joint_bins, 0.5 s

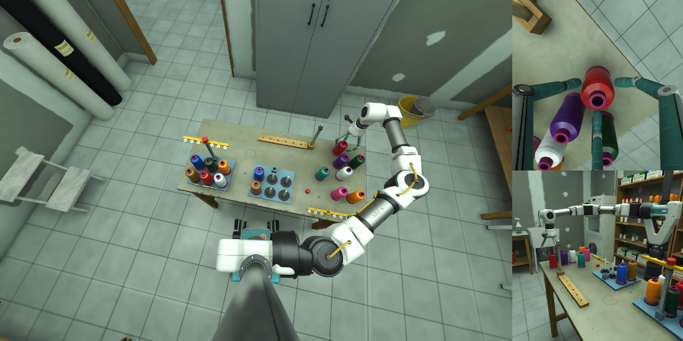R joints 96 59 -102 57 -84 83 -98, 617 -502 91, 0 0 -100, 11 -99 0, 61, tips 0 -36 200, 32 19 200, -32 19 200. Torso joints 333. Base. Camera 76 -9 1032, 36 2 -93, 3 -100 -1

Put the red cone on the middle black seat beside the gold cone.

128 128 128 128 128 128 128 51 128 137 126 118 122 125 139 122 126 128 128 128 128
